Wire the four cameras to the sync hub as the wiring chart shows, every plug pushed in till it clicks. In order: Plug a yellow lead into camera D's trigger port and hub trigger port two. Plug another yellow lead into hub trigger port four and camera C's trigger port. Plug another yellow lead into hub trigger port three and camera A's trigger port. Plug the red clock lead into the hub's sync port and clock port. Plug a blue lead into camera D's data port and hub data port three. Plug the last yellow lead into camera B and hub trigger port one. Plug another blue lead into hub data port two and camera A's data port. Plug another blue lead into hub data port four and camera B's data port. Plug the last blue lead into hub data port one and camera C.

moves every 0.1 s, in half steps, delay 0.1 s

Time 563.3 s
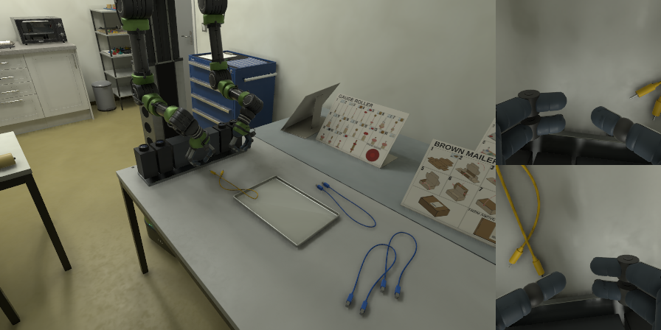C531 R452670525501600500417501444022t500480629i512519631m488519630e382610582 L495672561500600500426500432022t500520629i512481631m488482631e465608647

R498502501 L498504501
R498512501e500514500 L498514501e502514499
R498522501e500524500 L498522501e502524499
R498524501e500528500 L498522501e500528500
hold
hold
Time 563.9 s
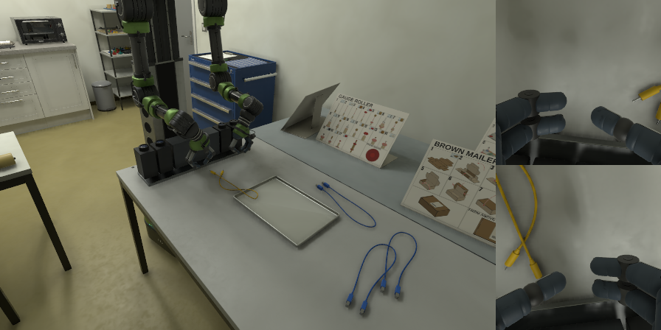C531 R451673525501600500417501444022t500480629i512519631m488519630e382613582 L495675561500600500426500432022t500520629i512481631m488481631e465612647

hold
R483494498500496500500 L489502496502510499500
R466490489500488500500 L479502486503522500500
R447484478500480500500 L465504472503538500500
R439482472498476501500 L453508461504550499500
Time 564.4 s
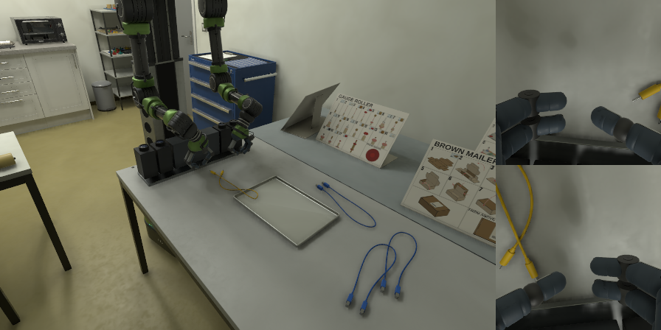C531 R450673525501600500418501442022t500480629i512519631m488519630e382614583 L494676560500600500424500435022t500520629i512481631m488482631e465612646

R442482472498476501500 L442512449506562498500
R453486476500480503500 L434514443507570499500
R472490487 L434514443507572499500
L437514448506568498500
R496498501500498500500 L448518457504560499500
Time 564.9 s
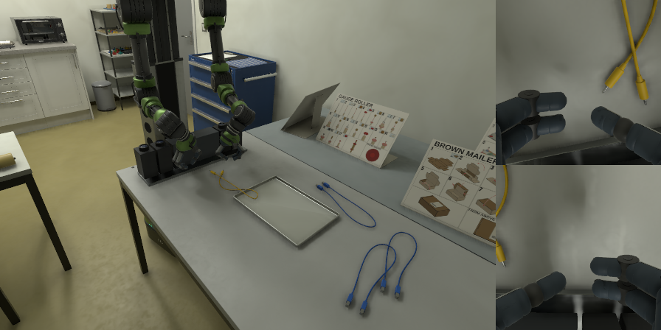C531 R438670519500600500429500429022t500480629i512519631m488519630e383614582 L481679549503600505403503478022t500520629i512481631m488481631e468607630

L455520467503550497500
L471522480502540499500
L483522491502530499500
L493516498502518499500
L497508500500508500500
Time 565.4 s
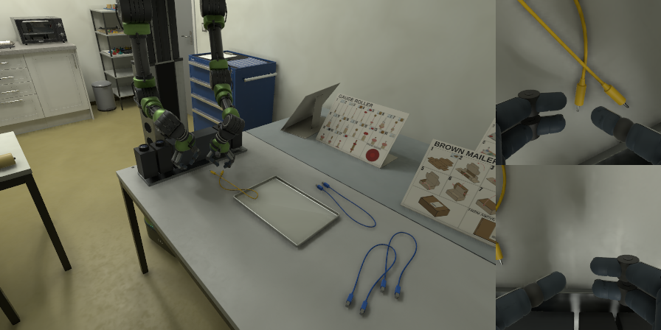C531 R437670519500600500430500429022t500480629i512519631m488519630e384614582 L473684542506600506401505515022t500520629i512481631m488481631e467601616

hold
hold
hold
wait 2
L503498503
hold
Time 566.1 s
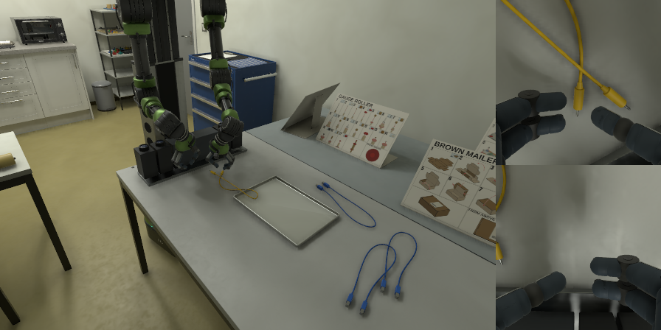C531 R437670519500600500430500429022t500480629i512519631m488519630e384614582 L472685542507600506402505519022t500520629i512481631m488482631e467600615

hold
hold
L499510506
L496524508
L499538508
L501544507500498500500
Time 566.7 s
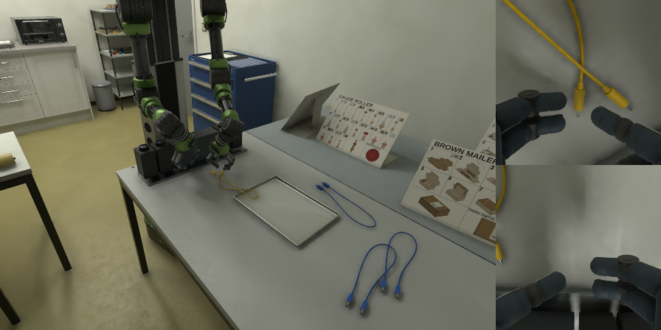C531 R437670519500600500430500429022t500480629i512519631m488519630e384614582 L473686542507600506402505519022t500520629i512481631m488481631e467600614

L503540503
L501530502
L500516500
hold
hold
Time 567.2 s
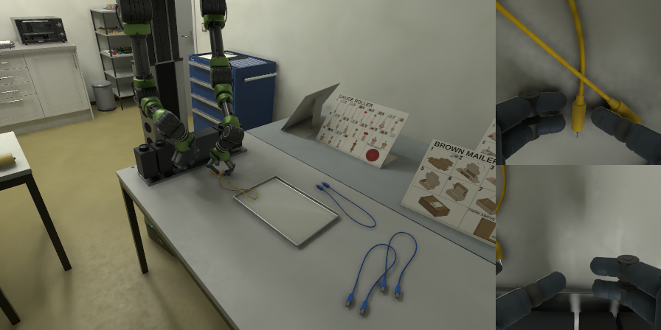C531 R437670519500600500430500429022t500480629i512519631m488519630e384614582 L473695542506600506402505518021t500520629i512481631m488481631e469597610

Lt500501501
hold
Lt500497501i500505500m500504500
L501502502t500496501m500505500
Li500506500m500505500
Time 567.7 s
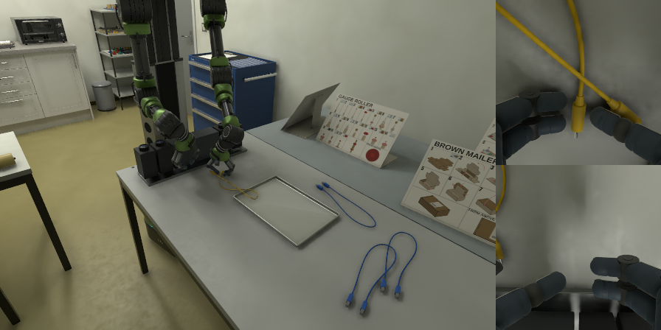C531 R437670519500600500430500429022t500480629i512519631m488519630e384614582 L473695542506600506402505518018t500518629i512483631m488483631e469596609

L501504504t500496501i500506500m500505500
Lt500496501i500506500m500505500
L501502504t500496501i500506500m500505500
Lt500501500i500501499m500501499
Lt500499499i500502498m500502498
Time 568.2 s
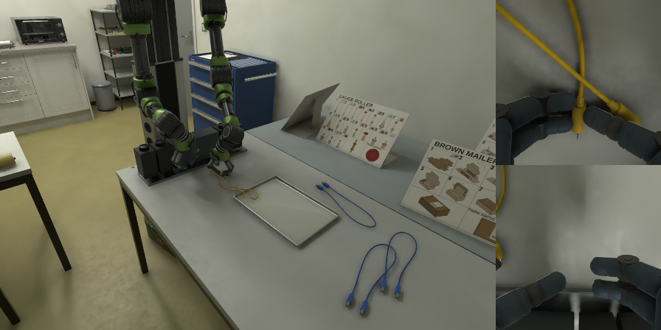C531 R437670519500600500430500429022t500480629i512519631m488519630e384614582 L473695542506600506402505518006t500513629i512489632m488489631e469596609

Lt500496497i500504497m500504497
Lt500494497i500505497
hold
Lm500504498
hold
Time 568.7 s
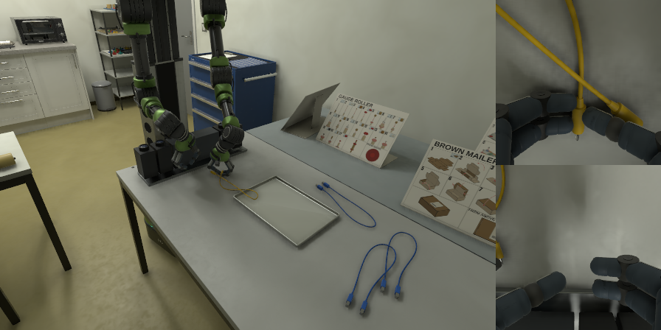C531 R437670519500600500430500429022t500480629i512519631m488519630e384614582 L473695542506600506402505518005t500512627i512490630m488489630e469596609

hold
L504496515500496500500
L511492527500490500500
L528488547500478500500t500497499
L544488565500468500500i500503499m500503499
L557492580500462500500
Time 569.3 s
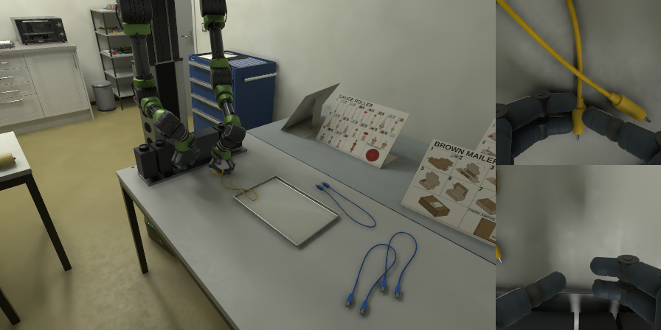C531 R437670519500600500430500429022t500480629i512519631m488519630e384614582 L475694546506600507401505512005t500512628i512490630m488489630e468600616

L559496586500460500500t500496498i500504498
L555500579500462500500t500495498m500504498
L547504568500468500500
L533506551499476498500i500505498m500505498
L523508535499482498500t500497498i500503498m500503498
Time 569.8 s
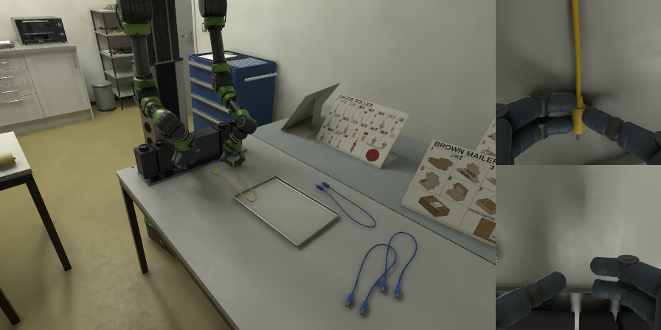C531 R438670519500600500430500429022t500480629i512519631m488519630e384614582 L487694563503600508401505484005t500512628i512490631m488489630e468609636

L513506520t500499499i500501499m500501499
Lt500501500i500499500m500499500
Lt500502500i500498500m500498500
L498498501t500503500i500497500m500496500
Lt500504500i500496500m500495500
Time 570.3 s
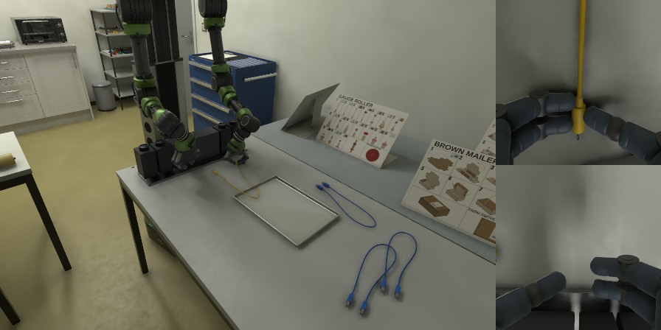C531 R438670519500600500430500429022t500480629i512519631m488519630e384614582 L490695567503600508403505476008t500513628i512489631m488488630e467610640

Lt500506500i500493500m500494500
Lt500504501
Lt500503501m500497500
hold
hold
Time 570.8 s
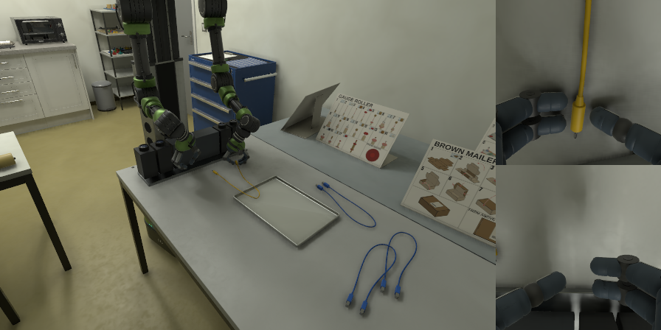C531 R438670519500600500430500429022t500480629i512519631m488519630e384614582 L490695567503600508403505476021t500519629i512481631m488481631e467610640

hold
L500496503t500501501
L500480500
L500462500
L499450498
L497450500
L497464500
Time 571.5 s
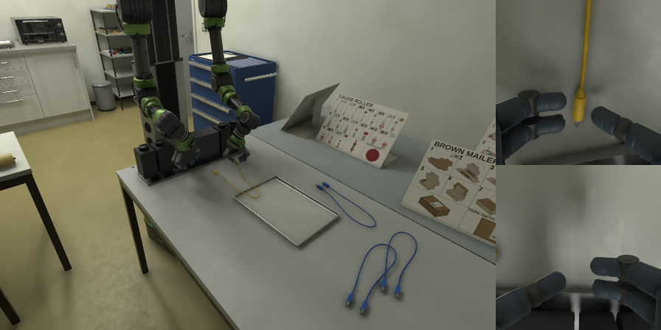C531 R438670519500600500430500429022t500480629i512519631m488519630e384614582 L490690567503600507403505476022t500520630i512481631m488481631e467611641

hold
hold
hold
R507484505 L503484500500498500500
R516468507500498503500 L507466499500496500500
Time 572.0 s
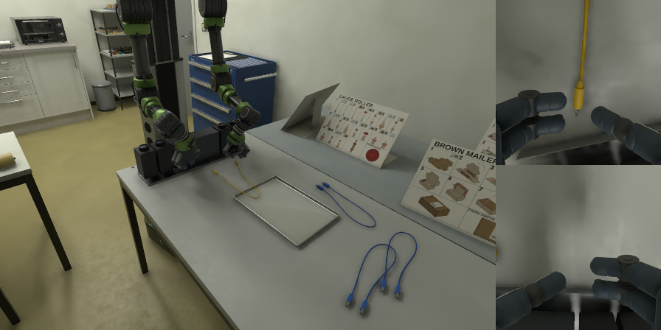C531 R438670519500600500430500429022t500480629i512519631m488519630e384614582 L490685567503600508403505476022t500520630i512481631m488481631e466611642

R539450510500496503500 L516440497500494500500
R566442512500492503500 L526422494500490500500
R599448518500490503500 L541402490502488499500
R626460522501488504500 L553392486503486500500
R641478526501488504500 L575408481501484502500
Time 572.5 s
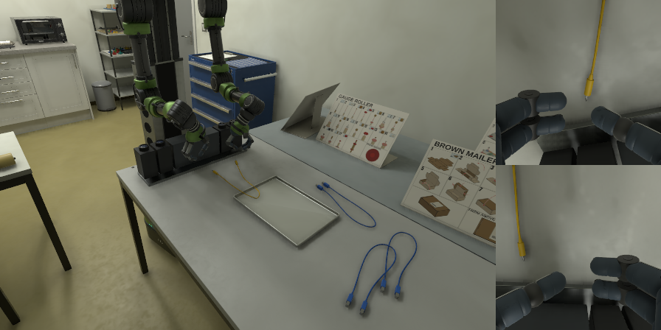C531 R451660521498600499433498426022t500480629i512519631m488519630e386614577 L495670565503600508405506470022t500520630i512481631m488481631e467611642

R649490526501488504500 L593440479501482502500
R651508528500490503500 L595500481500484500500
R646524529500490503500 L583550482502484499500
R632546527501488502500 L562582488502486499500
R617562524501488502500 L545584492500488497500
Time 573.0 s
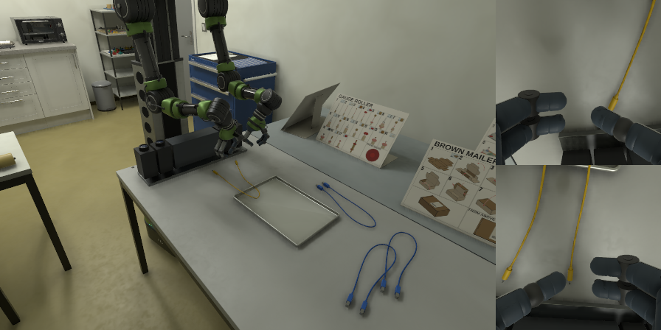C531 R483661527493600499440495420022t500480629i512519631m488519630e404612564 L514666561501600509409505458022t500520630i512481631m488481631e477607633

R595576519501490502500 L532574495499492498500
R572578514498492501500 L523560497499494498500
R552574510498494501500 L514538499499496498500
R536562507500494500500
R519538505
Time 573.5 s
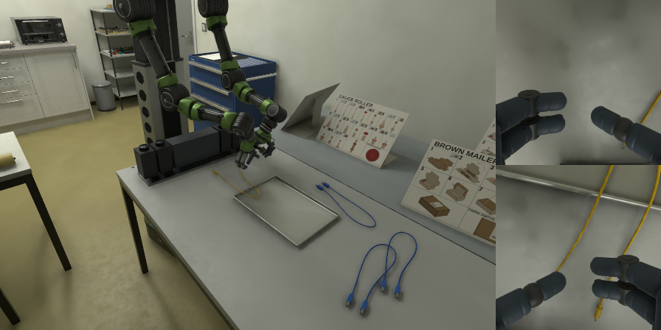C531 R501675530491600499446494416022t500480629i512519631m488519630e421605557 L520679559501600510412505453022t500520630i512481631m488481631e483603628

hold
hold
R498500501
hold
hold
hold
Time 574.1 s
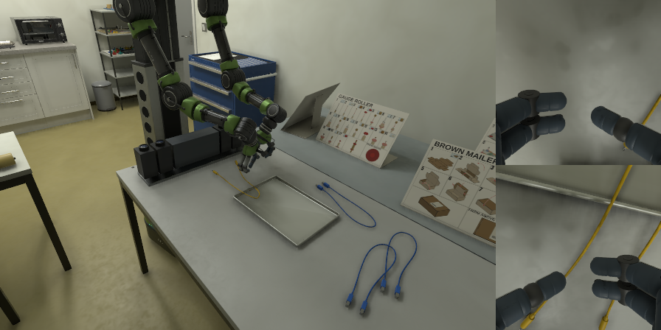C531 R504680531491600499447495415022t500480629i512519631m488519630e425603556 L521680559501600509412506453022t500520630i512481631m488481631e483603629

hold
L497498500
hold
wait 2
B499501499
B492505491
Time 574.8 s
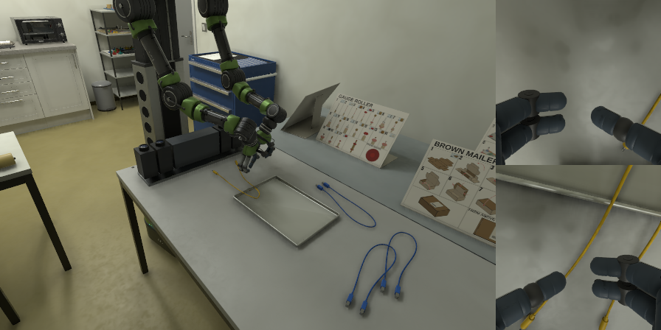C531 R504680530491600499447495415022t500480629i512519631m488519630e425603556 L520680559501600509412506453022t500520630i512481631m488481631e483603628

B480512476
B467520460
B458527448
B454530443
B455529444
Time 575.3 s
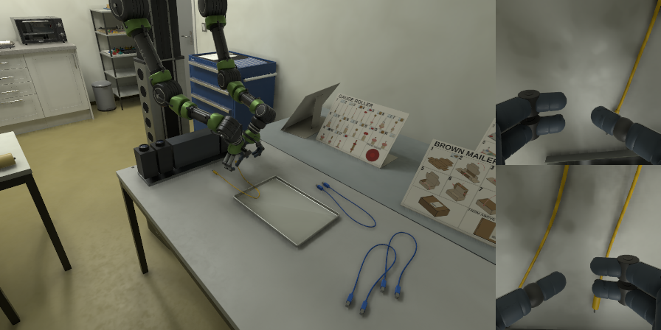C531 R484680535491600501437495423022t500480629i512519631m488519630e412604569 L504680562503600509407506465022t500520630i512481631m488481631e477604635

B460525451
B471519463
B485510480
hold
hold
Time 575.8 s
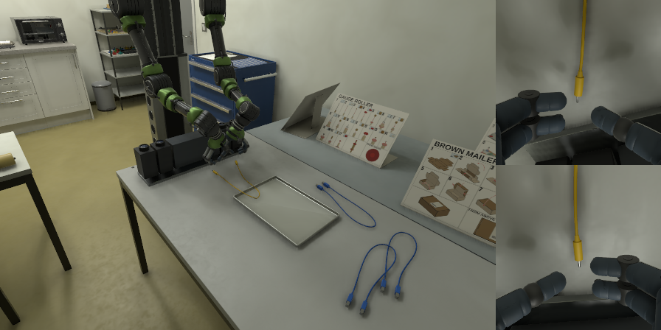C531 R465680544491600501427494432022t500480629i512519631m488519630e397603588 L489679568504600508403506477022t500520630i512481631m488481631e471603643

hold
hold
hold
hold
hold
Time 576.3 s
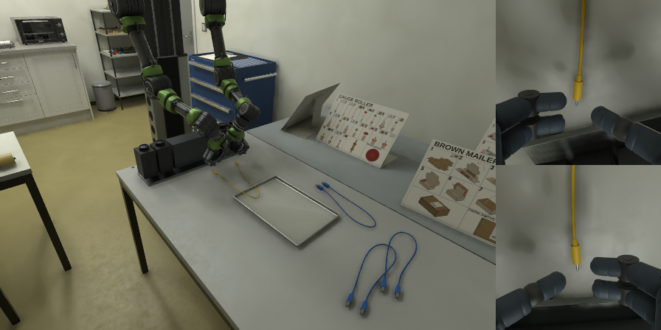C531 R465680543491600502427495432022t500480629i512519631m488519630e396603588 L489680567504600509403506477022t500520630i512481631m488481631e471603643

hold
hold
hold
hold
R498500503 L498500503
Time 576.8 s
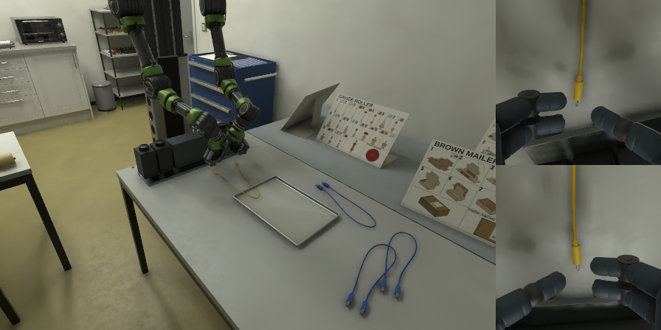C531 R466680543491600502427495432022t500480629i512519631m488519630e396603588 L489680566504600509403506477022t500520630i512481631m488481631e471603643

R498512503 L500512503
R496528502 L500528503
R496542502500502500500 L501542506
R496548502 L502550507
R499548502 L502550507497500500500
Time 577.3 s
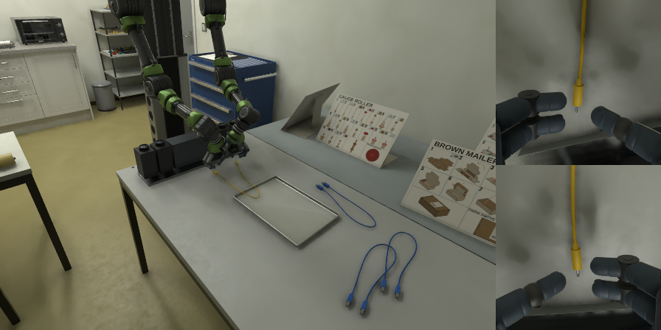C531 R465686543491600502427495432022t500480629i512519631m488519630e397603587 L489685567504600509403506477022t500520630i512481631m488481631e471603642

R499546502498500499500 L501548506
R498538503 L499538504
R498528503 L499528502
L499514502
R499506502
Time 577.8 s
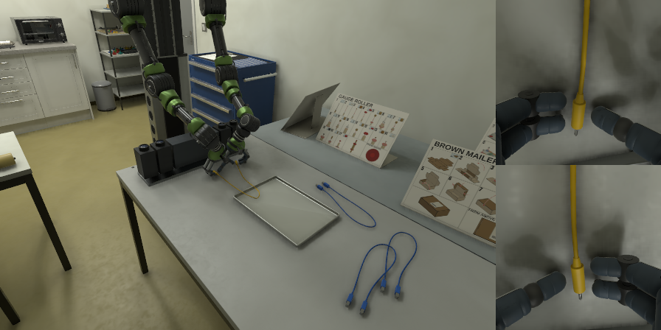C531 R465695544491600502426495432022t500480629i512519631m488519630e400601585 L490695567503600508403505477021t500520630i512481631m488481631e473601639

hold
Rt500499501
hold
Rt500503501i500496500m500496500 Lt500496500i500504500m500504500
R499502502t500504501i500495500m500495500 L499504504t500495500i500505500m500505500
R497504500t500504501i500495500 Li500505500m500505500
Rt500504501i500495500m500495500 L499506502t500496501i500505500m500505500
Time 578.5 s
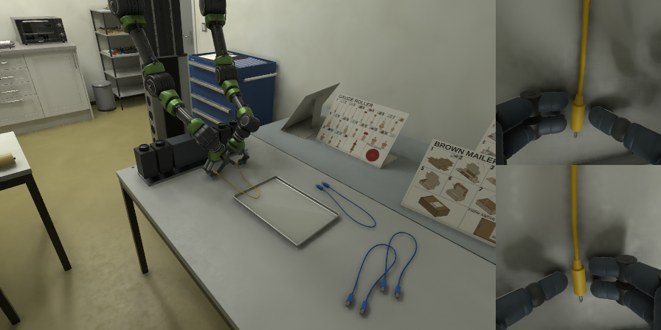C531 R465695544492600501426495432017t500483629i512517631m488517630e400600584 L490695567503600507403505477016t500516629i512484631m488484631e473600638

R497506500t500504501i500495500m500495500 Lt500496501i500505500m500505500
Rt500504501i500495500m500495500 L499506502i500505500m500505500
Rt500499501i500499500m500498500 Lt500501500i500501499m500501499
R497506500t500501500i500498499m500499499 Lt500499499i500503498m500502498
Rt500503498i500496497m500497498 Lt500496497i500504497m500504497
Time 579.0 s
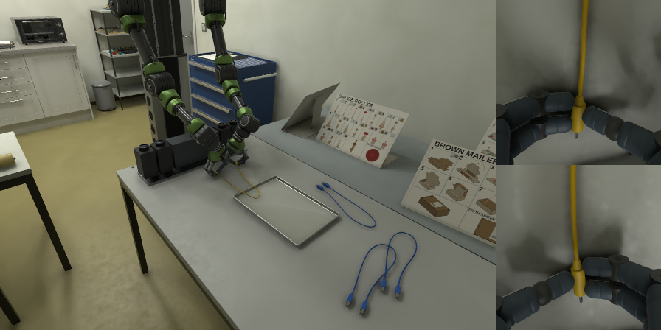C531 R465695544492600501426495432007t500488629i512512631m488512631e401600584 L490695567503600507403505477007t500512628i512488631m488488631e474600638

Rt500505497i500495497m500495497 Lt500495498
Li500504498
Ri500495498 Lt500496499
R498500503 L499500504
R499486502502504501500 L499488504503498500500
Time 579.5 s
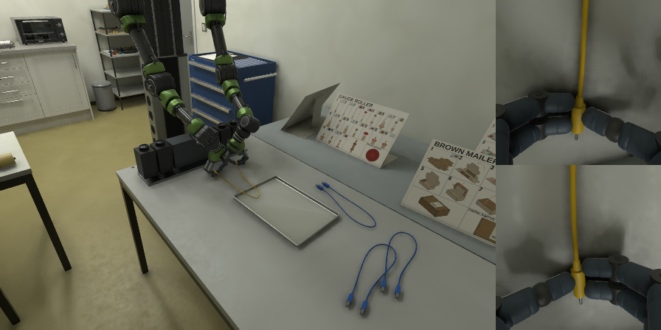C531 R465695543492600501426495432006t500489627i512511630m488511630e401600584 L490695567503600507403505477006t500511627i512489630m488489630e474600638

R499468502 L499470504503496500500
R494446498498494499500 L500446503500508497500
R483432493492478497500 L501432506494524495500t500498499i500503499m500503499
R472436477485458497500 L508434503487548488500t500497499
R464450461478440496500 L514448501483568483500i500504499
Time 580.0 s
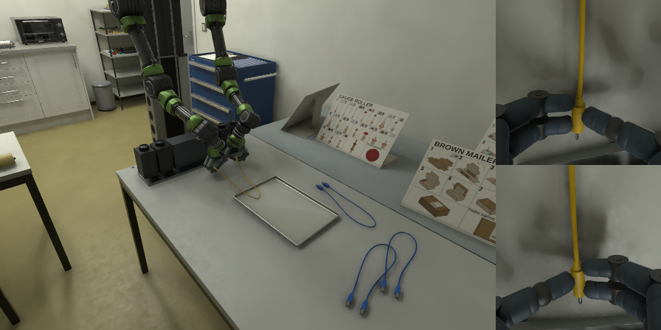C531 R464688543492600500429494430006t500488628i512511630m488511630e397603587 L490688568505600507402506482006t500512628i512488630m488489630e471603642

R460464450475426497500 L518462499485584477500t500496498i500505498m500504498
R456470448474416498500 L520468497488590476500t500495498
R457472451474412501500 L515470496492592474500m500505498
R457472454474410505500 L512470494495592474500t500497499i500503499m500503499
R456472458477408508500 L509470494497592473500t500497498i500504498
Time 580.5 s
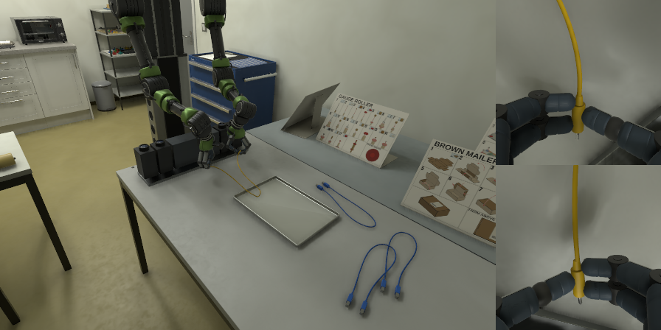C531 R456679532501598480476480405006t500488628i512511630m488511630e392605589 L494679567519597488411523539005t500511628i512489631m488489630e468605646

R458472459477406511500 L506470495500590473500i500503498
R459470458476406512500 L505468494504588471500
R460466456475408514500 L504464491504586468500
R459460458475408517500 L503458490505584466500
R455454460476408519500 L500450493508582466500
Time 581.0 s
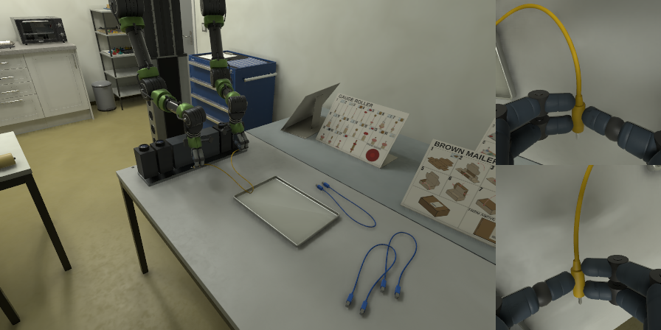C531 R447673522514593467544464418006t500488628i512511630m488511630e389606590 L496672564526592471462537585006t500512628i512489631m488489630e464607648

R451442462478408523500 L496438495510580466500i500504498
R444430464481408526500 L492426497510578466500
R438408462485408527500 L490410497510574466500t500496498m500504498
R432390460489410529500 L487394501509572467500t500495498i500505498
R424376464493414530500 L483380503506566468500
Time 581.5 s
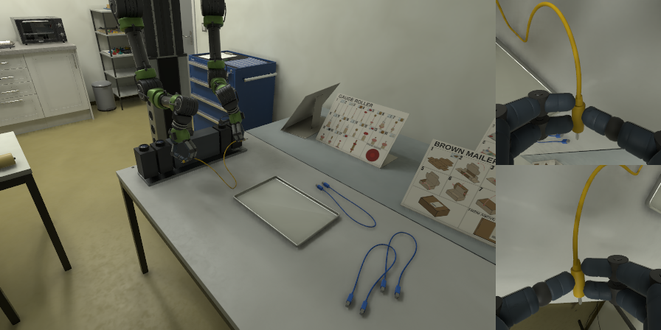C531 R436659513524591467590466473006t500488628i512511631m488511630e384609594 L496658563528588460527532591006t500512628i512489631m488489630e459609654

R420372471496420532500 L480374507505560469500m500505498
R417368478498428533500 L477370511503550472500t500494497
R419366482500434534500 L475370514501544476500
R417366488500438534500 L474370518501540478500
R415370494502442534500 L471376523501540478500
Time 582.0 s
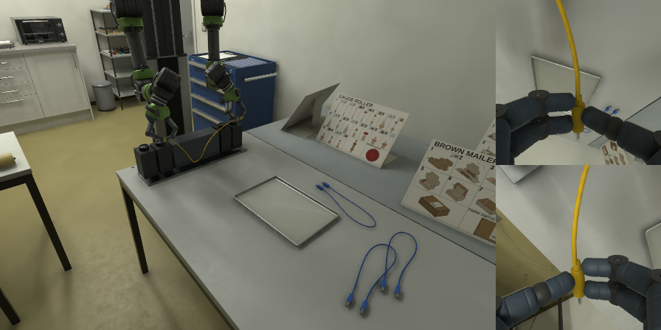C531 R419631507519596478594488531006t500488628i512511631m488511630e381609592 L491630564527583452569518570005t500511628i512489631m488489631e456611659

R405392514503452532500 L450396530495534484500
R396418537505460526500t500504499i500495497 L424424536488530489500
R384450563509470522500 L398460547485526497500
R378474582513476519500 L385488559486526502500
R377488593516482522500 L379506567487526508500
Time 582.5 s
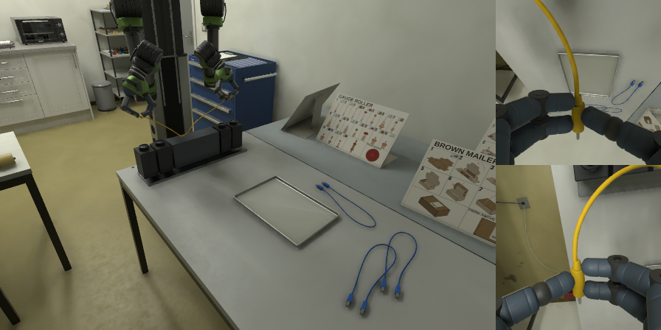C531 R397610511505599485578506563005t500488628i512511630m488510630e378609591 L479609570523578441587512549005t500511628i512489631m488489631e453612666

R379494597518484526500t500505498i500494497 L378516572489528512500
R387500600522488531500 L380526578494528515500
R395508602525490533500 L387540586499528519500
R413524602526496532500 L400558593508526523500
R435540599525502526500 L416578597515520523500
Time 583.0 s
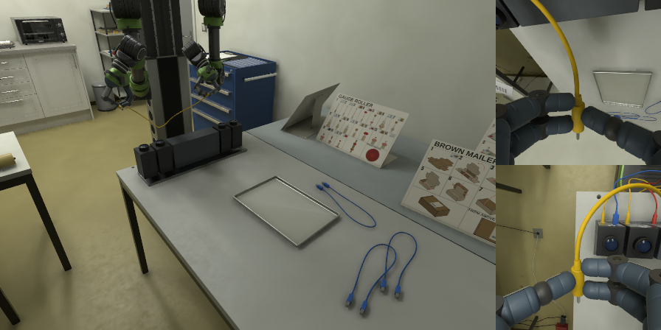C531 R370609532486599499568510572005t500489628i512511630m488510630e369613605 L452613586504574433593521529005t500511628i512489631m488489631e455614687

R467560595520508517500 L439598597522512524500
R497576592512510507500 L458614594529504521500
R530588584505508496500 L479626586534498518500
R556594579503504490500 L495632578539494514500
R578596572503500482500 L509636569540488510500
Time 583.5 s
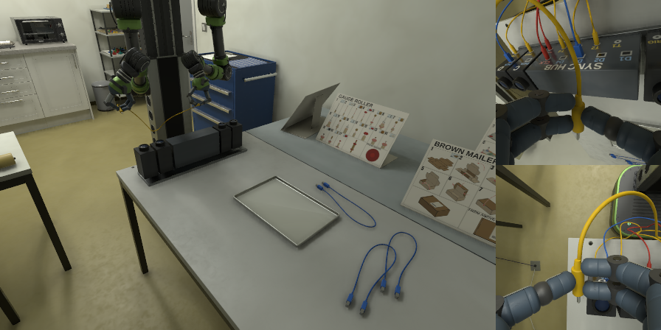C531 R362620551475596512570509571004t500489628i512511630m488510630e361614627 L438632604487582444592531525005t500511628i512489631m488489631e464611705

R589596571502500477500 L518636560541482508500
R597594571506500472500 L525630553538478506500
R601592572508502469500 L532624548538474503500
R597584571513504469500 L534612535536474499500
R591576569514504471500 L535598520534474498500
